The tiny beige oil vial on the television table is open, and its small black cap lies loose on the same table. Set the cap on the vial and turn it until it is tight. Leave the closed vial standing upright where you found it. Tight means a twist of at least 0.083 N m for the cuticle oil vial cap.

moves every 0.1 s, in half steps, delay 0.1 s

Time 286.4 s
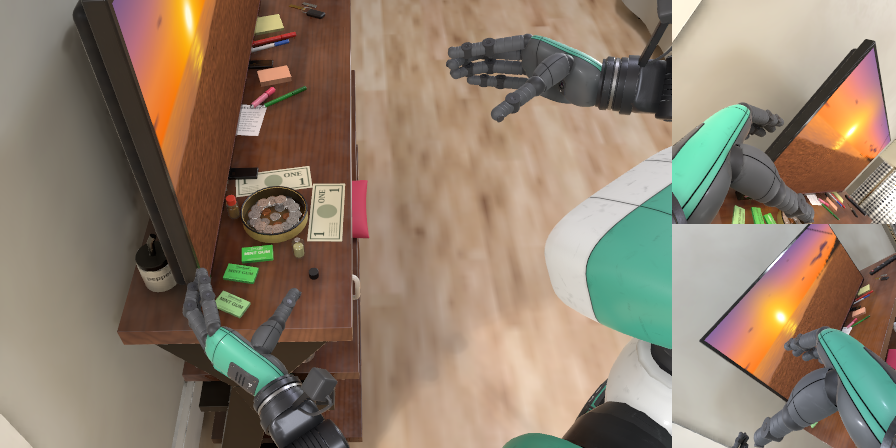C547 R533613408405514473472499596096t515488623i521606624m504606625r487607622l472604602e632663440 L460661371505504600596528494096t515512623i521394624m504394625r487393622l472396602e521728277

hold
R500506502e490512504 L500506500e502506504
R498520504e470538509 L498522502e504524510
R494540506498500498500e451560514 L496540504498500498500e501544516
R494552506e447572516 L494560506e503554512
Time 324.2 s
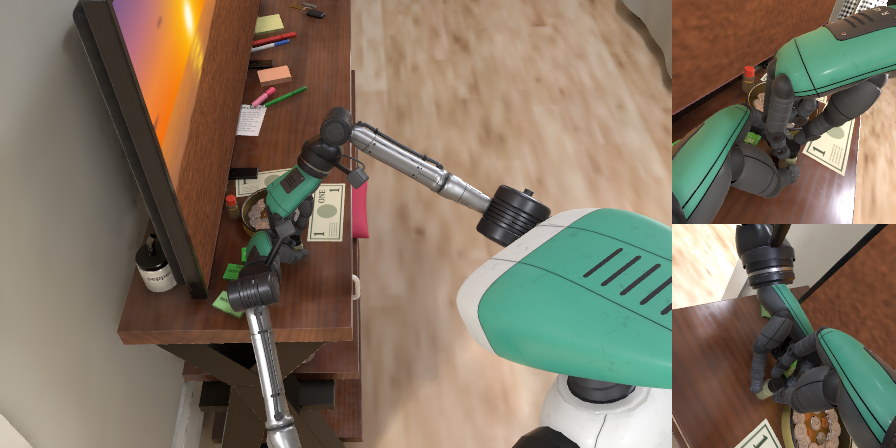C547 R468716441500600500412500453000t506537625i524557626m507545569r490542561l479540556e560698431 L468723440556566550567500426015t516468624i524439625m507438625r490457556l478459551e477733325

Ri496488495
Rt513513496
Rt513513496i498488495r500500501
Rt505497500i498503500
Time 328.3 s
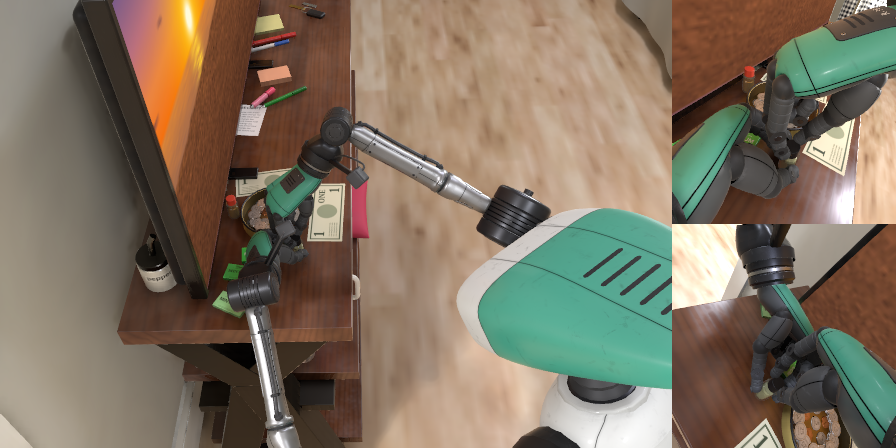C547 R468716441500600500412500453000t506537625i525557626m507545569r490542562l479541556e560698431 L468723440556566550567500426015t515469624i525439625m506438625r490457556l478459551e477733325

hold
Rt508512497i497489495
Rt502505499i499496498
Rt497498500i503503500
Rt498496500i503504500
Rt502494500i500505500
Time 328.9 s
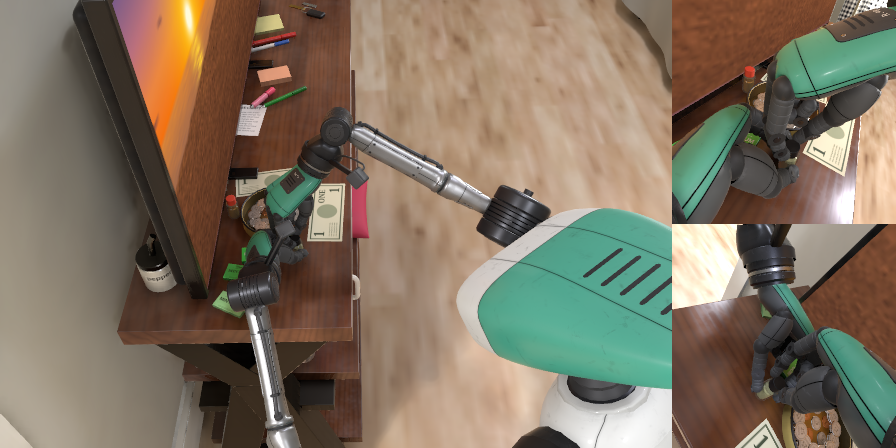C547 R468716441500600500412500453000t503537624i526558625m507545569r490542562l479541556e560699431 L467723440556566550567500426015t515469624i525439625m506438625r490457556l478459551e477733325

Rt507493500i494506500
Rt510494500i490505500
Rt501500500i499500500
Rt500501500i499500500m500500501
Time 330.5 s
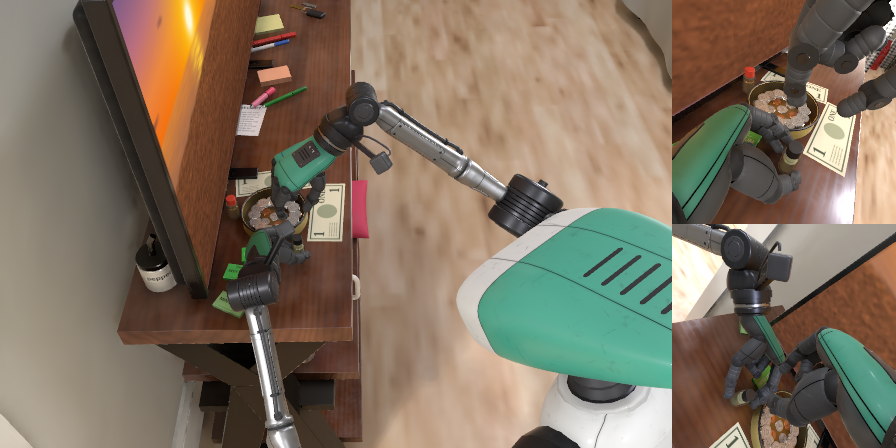C547 R471697440481598509413488453016t515525624i515569625m506544574r490540566l478539560e566698435 L467723440556566550567500426035t515478624i525428625m506428625r490459558l478459552e477733325

R537460484505500514500 L481472473r500501505
R543466480507500516500 L480458451r500500504l501501503
R549472478507500516500 L485450433r500500502
R551476476507498514500 L497452424r500500502l501501502
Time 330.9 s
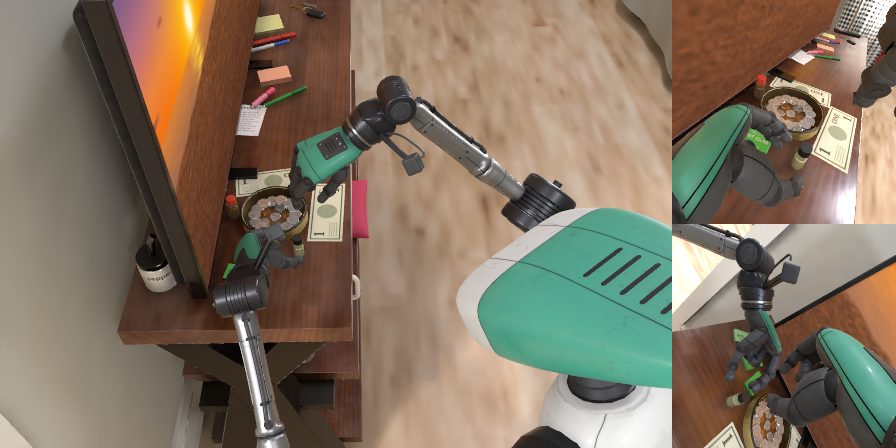C547 R479688437469594514415479452016t515525624i515569625m506544574r490540566l478539560e573702439 L464716433556566551567500426042t515482624i524425625m506425625r490459564l479461557e474732322

R551480476505498514500 L506454418l500500502
R553486476505500514500 L510458416r500500502
R551490476505500514500 L512462422
R537492482506500510500 L511472442
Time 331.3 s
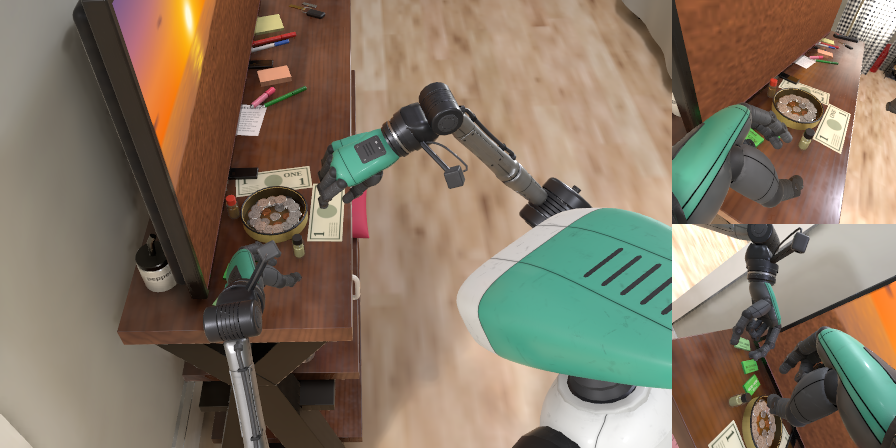C547 R490684432458589519418472450016t515525624i515569625m506544574r490540566l478539560e582708443 L465707415556566551568500426042t515482624i524425625m506425625r490459566l479461559e471732311

R521496489502500506500 L506482464
R508500496500498502500 L503492484
R502500500
hold
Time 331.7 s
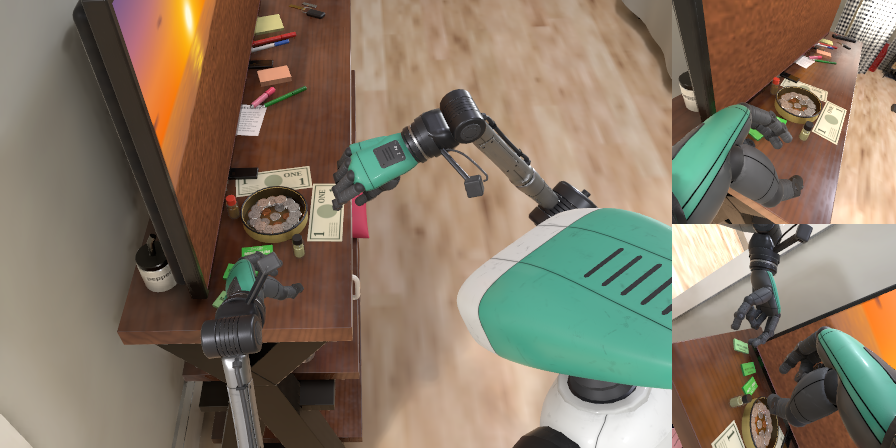C547 R493684430454587520419469449016t515525624i515569625m506544574r490540566l478539560e587711444 L466704408556566551567500426042t515482624i524425625m506425625r490459566l479461559e470732306

hold
hold
hold
hold
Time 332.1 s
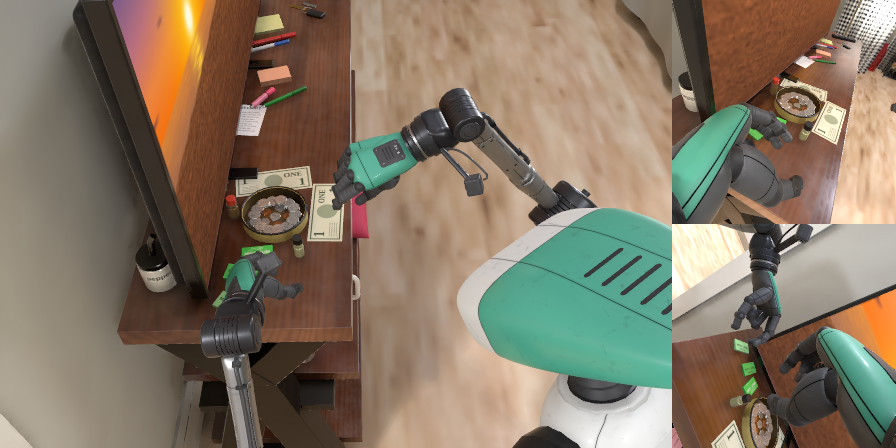C547 R493683430455587520419470449016t515525624i515569625m506544574r490540566l478539560e587711444 L466704409556566550567500426042t515482624i524425625m506425625r490459566l479461559e470732306

hold
hold
hold
hold
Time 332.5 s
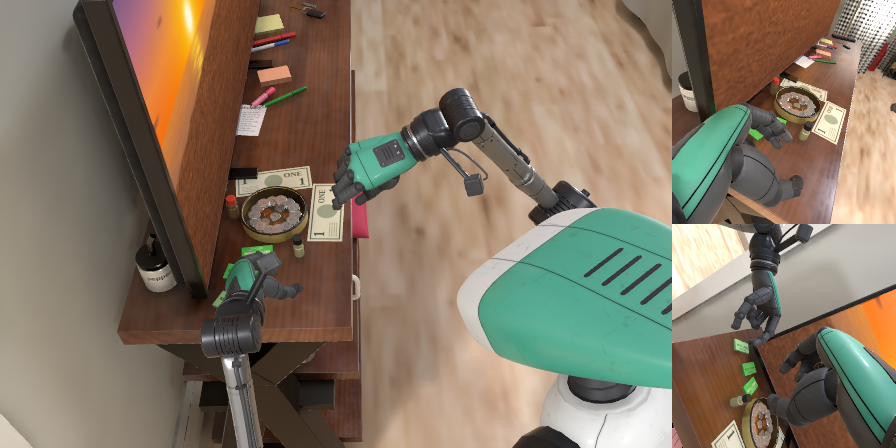C547 R493683430455587520419470449016t515525624i515569625m506544574r490540566l478539560e587711444 L466704409556566550567500426042t515482624i524425625m506425625r490459566l479461559e470732306

done
